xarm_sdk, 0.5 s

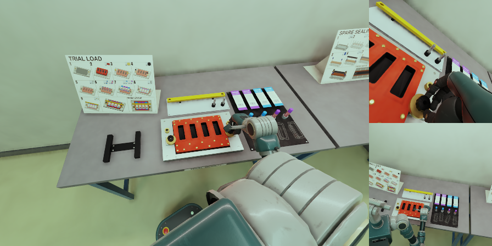R 306 -422 942, 0 -1 -100, 89 -46 1, 10, tips 13 34 122, 23 67 126, 5 51 119, -10 43 56, -22 42 51. Base. Head -30 56. Camera 110 -45 1541, 48 -27 -83, -50 -87 -1
arm.set_servo_cartesian([305.7, -422.5, 941.7, 179.5, 0.3, 62.9])
arm.set_gripper_position(86)
arm.move_thumb(12.8, 34.3, 121.9)
arm.move_index(23.0, 67.2, 125.9)
arm.move_middle(5.2, 51.0, 119.5)
arm.move_ring(-9.8, 42.5, 56.1)
arm.move_little(-22.0, 41.9, 51.0)
base.move(0.0, 0.0, 0.0)
head.move(-29.9, 56.1)

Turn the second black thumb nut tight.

arm.set_servo_cartesian([308.7, -414.4, 941.6, 179.9, -0.2, 63.8])
arm.set_gripper_position(106)
arm.move_thumb(12.2, 33.0, 121.9)
arm.move_index(22.8, 68.3, 125.7)
arm.move_middle(5.2, 52.3, 119.8)
arm.move_ring(-9.9, 42.7, 56.0)
arm.move_little(-21.5, 41.3, 51.0)
base.move(0.1, 0.2, 0.0)
head.move(-29.7, 56.0)
